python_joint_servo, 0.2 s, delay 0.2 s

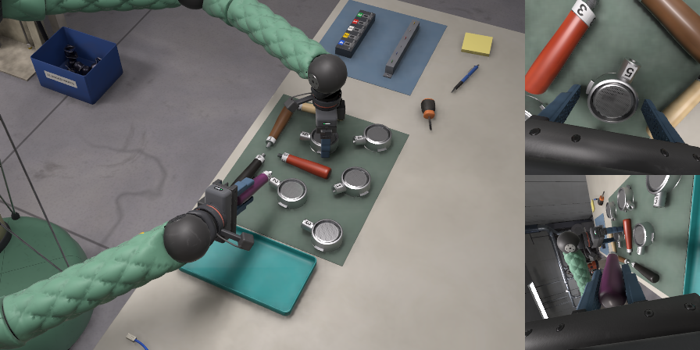R joints 71 20 -68 80 -62 47 -148, 888 188 170, -1 94 -35, 13 -34 -93, 29. L joints 70 54 -66 79 77 -94 53, 886 521 25, 0 0 -100, -53 85 0, 94. Torso joints 622. Camera 1434 -529 1291, -37 53 -77, 84 54 -3
right.servo_j([1.245, 0.347, -1.188, 1.404, -1.090, 0.821, -2.592])
right.gripper.move(0.029)
left.servo_j([1.215, 0.950, -1.153, 1.371, 1.336, -1.642, 0.927])
left.gripper.move(0.094)
torso.move(0.622)

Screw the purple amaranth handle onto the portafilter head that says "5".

right.servo_j([1.244, 0.347, -1.187, 1.403, -1.089, 0.820, -2.593])
right.gripper.move(0.000)
left.servo_j([1.215, 0.948, -1.153, 1.365, 1.337, -1.643, 0.924])
left.gripper.move(0.054)
